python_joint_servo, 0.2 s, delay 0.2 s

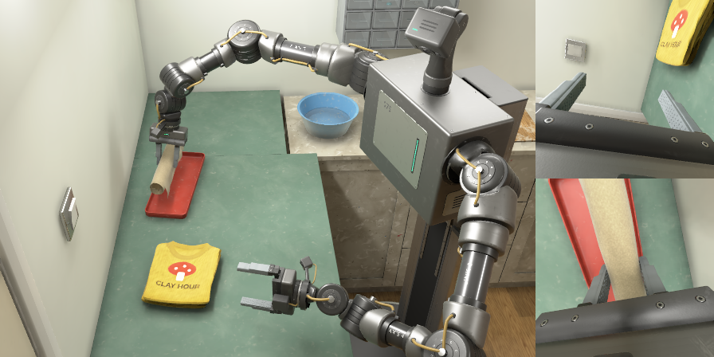R joints 98 49 -125 63 -53 21 48, 619 -515 94, 19 13 -97, 88 -47 11, 42. L joints 49 44 -91 113 35 -22 -41, 586 116 166, 81 -58 -4, -3 2 -100, 110. Torso joints 771. Base. Camera 877 1001 1233, -29 -72 -63, -93 37 0
right.servo_j([1.718, 0.857, -2.182, 1.106, -0.924, 0.371, 0.837])
right.gripper.move(0.042)
left.servo_j([0.854, 0.775, -1.594, 1.979, 0.605, -0.391, -0.716])
left.gripper.move(0.110)
torso.move(0.771)
base.move(0.000, 0.000, 0.000)

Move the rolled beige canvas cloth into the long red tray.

right.servo_j([1.615, 0.855, -2.156, 1.094, -0.851, 0.333, 0.843])
right.gripper.move(0.020)
left.servo_j([0.854, 0.776, -1.594, 1.981, 0.606, -0.390, -0.718])
